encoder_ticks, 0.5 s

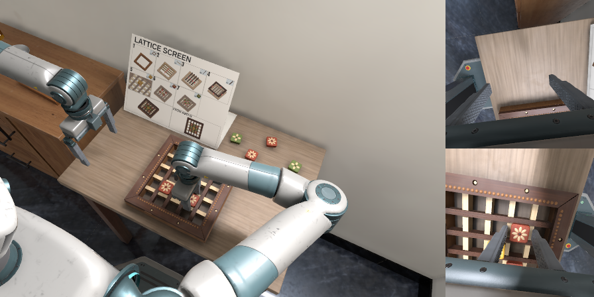R joints 75 32 -90 131 -105 92 10, 420 -99 45, 0 0 -100, -100 1 0, 53. L joints 106 51 -109 138 -89 79 -6, 421 229 139, 0 0 -100, 100 -1 0, 128. Torso joints 702. Base. Camera 98 -303 940, 51 18 -84, 41 -91 5
2905,2408,1021,3540,856,3097,2157,53,3249,2632,810,3618,1039,2941,1984,128,702,0,0,2048

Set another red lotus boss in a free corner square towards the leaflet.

2961,2456,1053,3423,927,3087,2006,53,3250,2632,811,3617,1041,2942,1983,128,701,0,0,2048
